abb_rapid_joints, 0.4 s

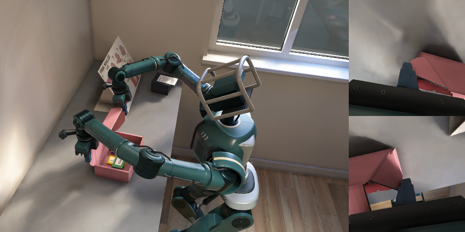R joints 117 27 -106 76 121 -100 52, 491 -151 1030, -17 1 -98, -10 -100 0, 0. L joints 117 20 -113 58 -62 93 -151, 578 168 1028, 0 1 -100, -8 -100 -1, 0. Torso joints 310. Base. Camera 245 1042 2031, 1 -77 -64, -99 -8 9
T_ROB_R: MoveAbsJ [116.9,27.5,-105.9,75.8,121.4,-99.7,52.2], vmax, fine, tool0;
T_ROB_R: g_MoveTo 0.0;
T_ROB_L: MoveAbsJ [116.9,19.6,-113.5,57.7,-61.9,93.0,-151.1], vmax, fine, tool0;
T_ROB_L: g_MoveTo 0.0;
Set_torso [310.3];
Set_base [0.0,0.0,0.0];

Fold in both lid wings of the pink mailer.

T_ROB_R: MoveAbsJ [114.8,23.0,-104.7,71.2,124.6,-102.1,52.9], vmax, fine, tool0;
T_ROB_R: g_MoveTo 0.3;
T_ROB_L: MoveAbsJ [116.8,19.5,-113.4,57.8,-61.8,92.8,-151.0], vmax, fine, tool0;
